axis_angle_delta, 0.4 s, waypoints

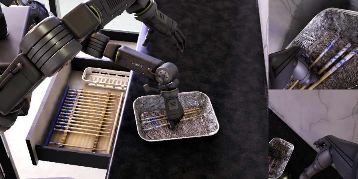R 508 -35 659, -1 0 -100, 98 -17 -1, 81, tips 13 -10 103, 18 89 104, 3 90 105, -11 90 102, -24 88 86. L 576 63 198, 6 9 -99, -20 98 8, 7, tips 14 -25 89, 15 -53 90, 6 -36 55, -8 -33 50, -18 -33 45. Base. Camera 371 -892 1362, 5 70 -71, 100 -6 1

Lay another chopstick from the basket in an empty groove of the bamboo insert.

right position: 0.0 0.0 0.0
left position: -0.1 0.0 -0.1; rotation: -0.79 0.61 0.10 2.1; gripper: 0.1; thumb: 0.0 -0.3 0.0; index: 0.0 0.4 0.0; middle: 0.0 -0.1 -0.2; ring: 0.0 -0.1 -0.1; little: 0.0 -0.1 -0.2
